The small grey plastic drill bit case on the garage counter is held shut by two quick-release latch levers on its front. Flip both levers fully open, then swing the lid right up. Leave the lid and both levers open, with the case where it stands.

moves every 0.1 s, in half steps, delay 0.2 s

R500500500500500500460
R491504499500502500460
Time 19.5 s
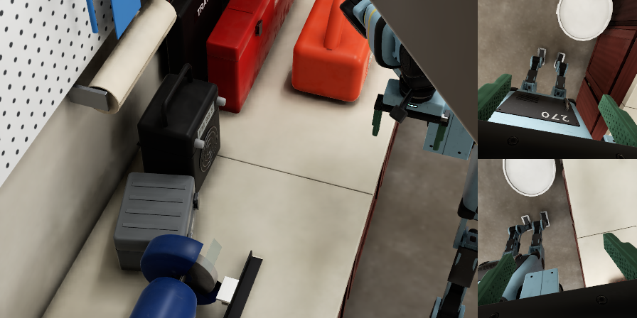C549 R582789506500600500406500534110e570762577 L657799475499600501406499533110e724774451

R480510498499508503460
R455524496496516506460
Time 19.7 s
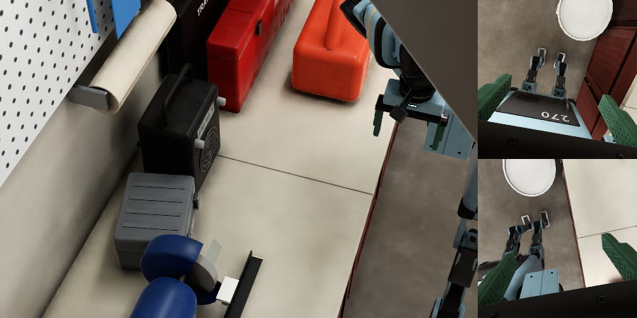C549 R582789506499600500406500534091e570762577 L657799475499600500406499533110e724774451

R428538494495524509465
R413546494493530509500
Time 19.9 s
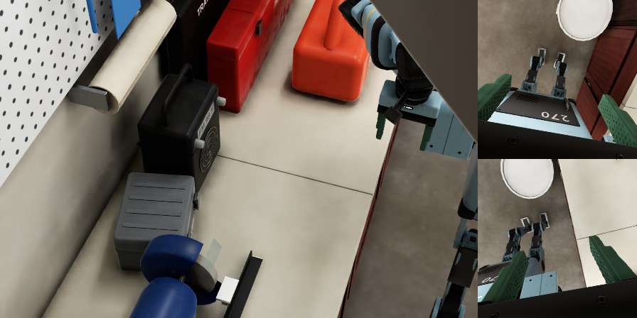C549 R577791505497600498408498540063e568763577 L657799475499600500406499533110e724774451

R410546493492532512500
R408546494492532512500
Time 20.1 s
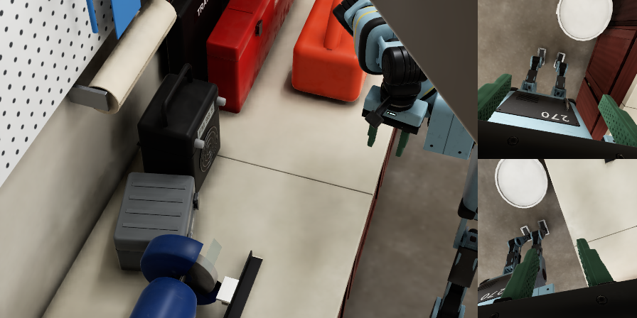C549 R568796505494600497413496550042e565767579 L657799475499600501406499533110e724774451

R410546493494532511500e482524508
R411548495494532511500
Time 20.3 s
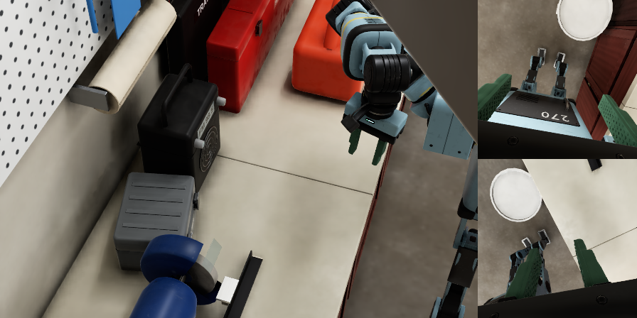C549 R558802504489599495420494560042e562771580 L657799475499600501406499533110e724774451

R409548495492532512500
R408548494492532512500
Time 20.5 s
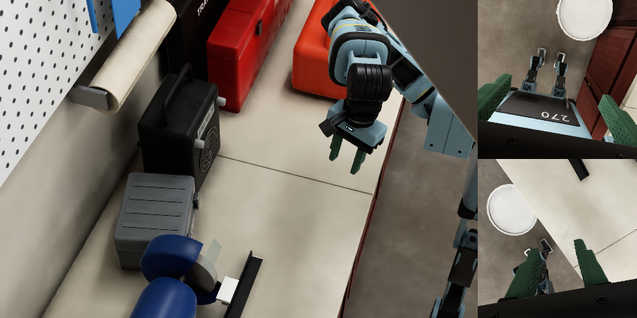C549 R548807503485599494428493569042e560773580 L657799475499600500406499533110e724774451

R410548493492534512500
R411550495495534513500
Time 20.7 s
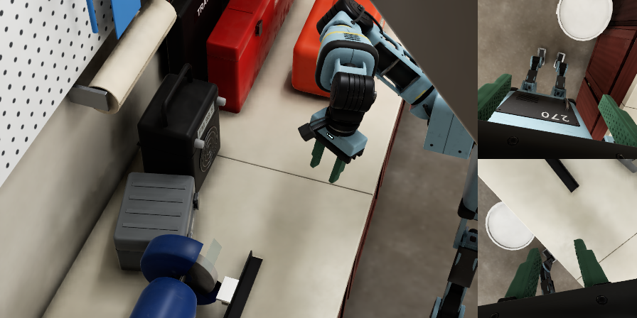C549 R538812502480598493437492578042e558776581 L657799475499600500406499533110e724774451

R412550497495532513500
R412550497492532512500
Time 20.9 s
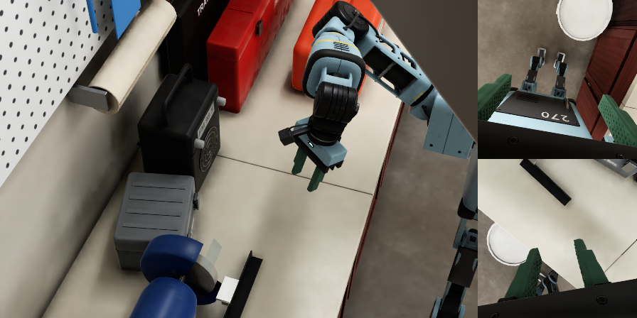C549 R526819502474596495451491587042e556778580 L657799475499600500406499533110e724774451

R412550497492532512500
R413552496494532511500
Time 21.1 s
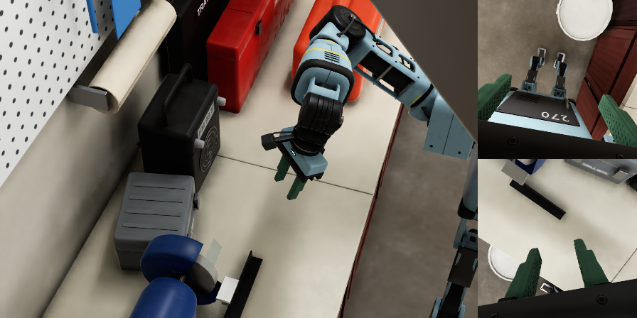C549 R519823501470595495459492591042e554781578 L657799475499600500406499533110e724774451

R413554496492532512500
R416556497492532512500
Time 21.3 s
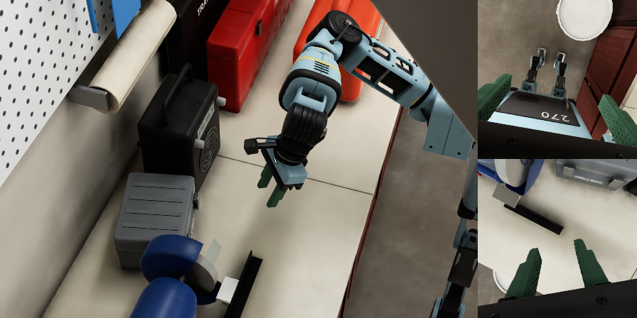C549 R507831501465594497474493596042e552782576 L657799475499600500406499533110e724774451

R417556499492530512500
R419560500493532514500
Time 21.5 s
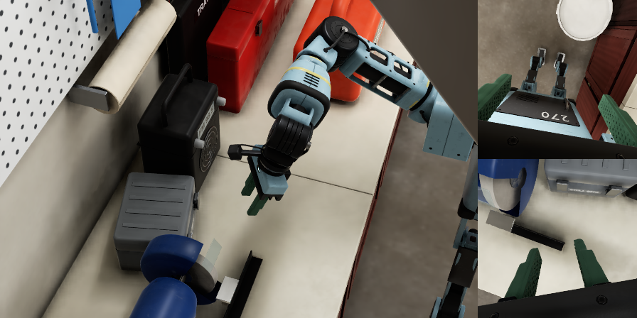C549 R500836501462592498483495598042e550784573 L657799475499600500406499533110e724774451

R424562500492532512500
R438554498493526509500
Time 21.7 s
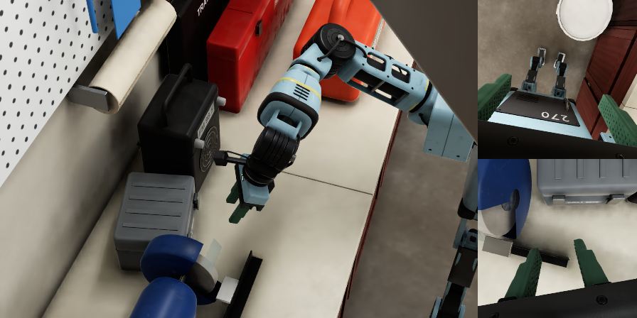C549 R489844501457590502498497600042e549786569 L657799475499600500406499533110e724774451

R461538499497518508500
R480520500498510505500
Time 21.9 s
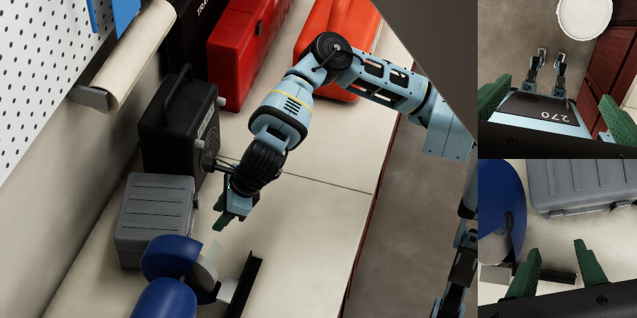C549 R484849501455589503505499600042e547789565 L656799475499600500406499533110e724774451

hold
R500500500
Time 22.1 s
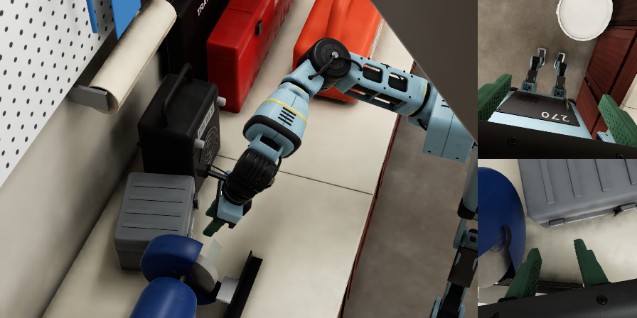C549 R482851501454588505510500599042e547789563 L657799475499600500406499533110e724774451

hold
hold
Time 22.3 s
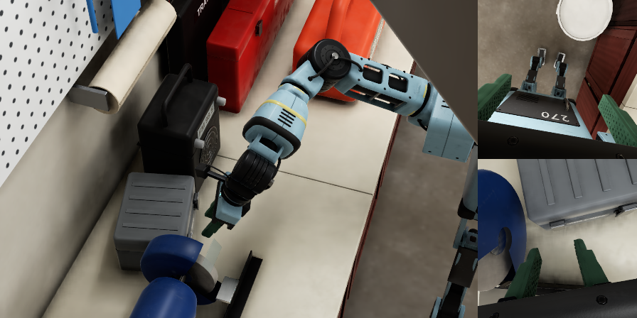C549 R482851501453588505510500600042e547789563 L657799475499600500406499533110e724774451

R494510502
R488524503
R476544506
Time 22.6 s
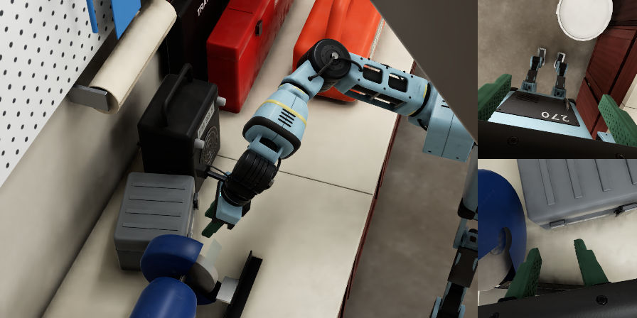C549 R482852501453588504510500600042e547790563 L657799475499600500406499533110e724774451

R466558506500498500500
R467556505
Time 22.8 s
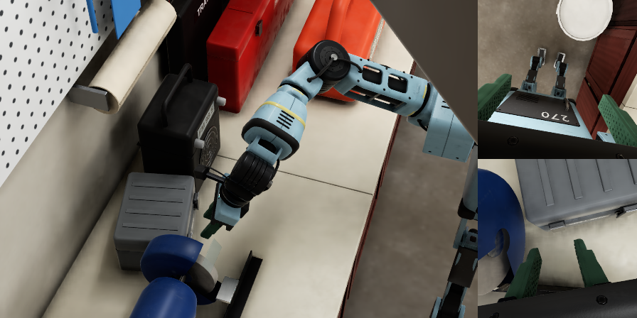C549 R480855501453588505510500600042e546792562 L657799475499600500406499533110e724774451

R477536501500498500492
R487518501
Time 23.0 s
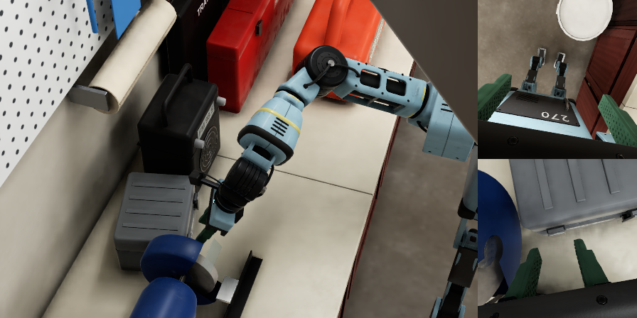C549 R476862502454589505509500600042e544795560 L657799475499600500406499533110e724774451

R494510501
hold
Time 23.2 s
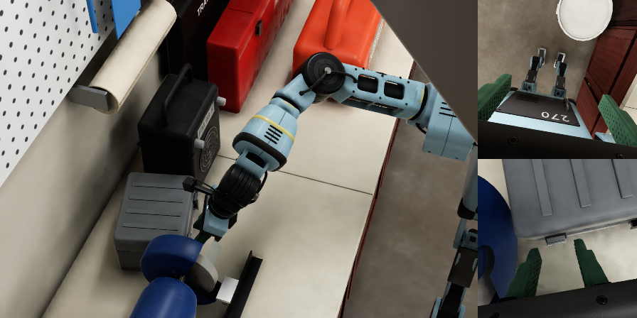C549 R474865503454589505509499600034e544796559 L656799475499600500406499533110e724774451

hold
R500500500498500501486
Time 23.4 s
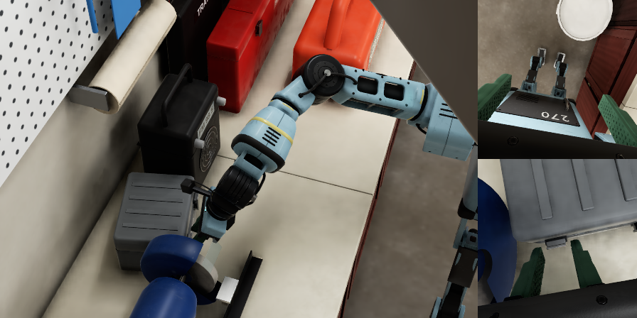C549 R473866503454589504509499600034e544796559 L657799475499600500406499533110e724774451

R500500500
hold
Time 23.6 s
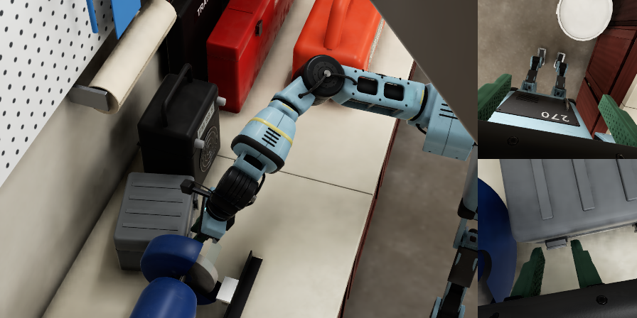C549 R473866503454588504509500600027e544796560 L656799475499600500406499533110e724774451

hold
R508502499500500500496
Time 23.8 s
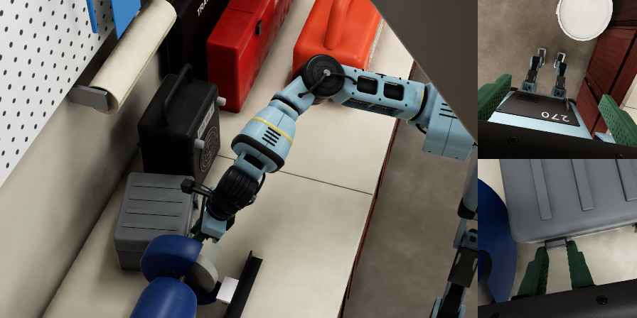C549 R473866503453588504509500600024e544796560 L657799475499600500406499533110e724774451

R516508497
R525518498
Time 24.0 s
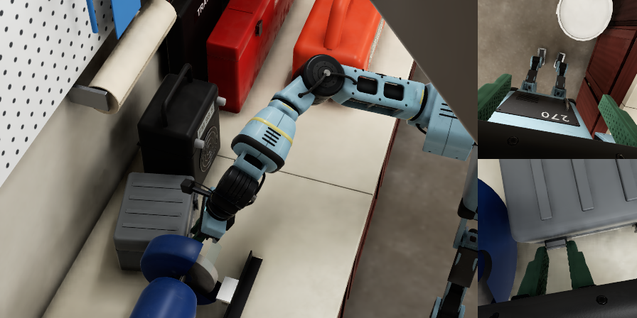C549 R474866503453588504509500600024e544796560 L656799475499600501406499533110e724774451

R527526497500500500500
R521534498
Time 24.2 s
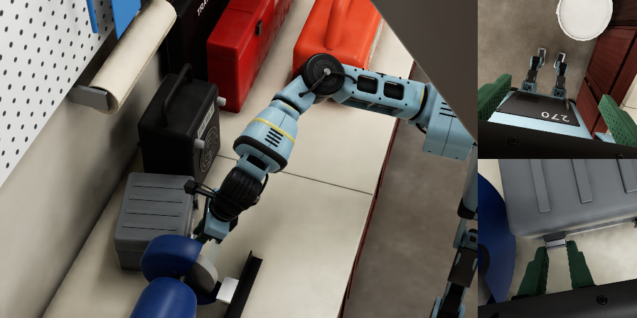C549 R477868502453588504509500600024e544796561 L657799475499600500406499533110e724774451

R513540499
R504538500
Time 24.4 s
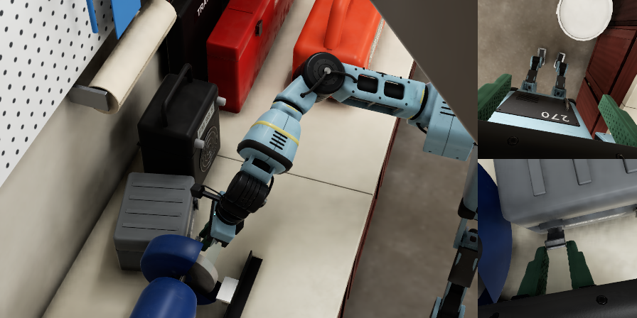C549 R479871502453588504509500600024e544796561 L657799475499600500406499533110e724774451

R498530501500500500507
R496516502500500500506
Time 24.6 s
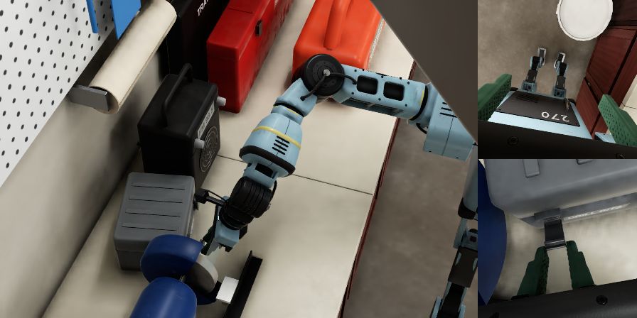C549 R480875502453588504509500600024e543797560 L657799475499600501406499533110e724774451

hold
hold
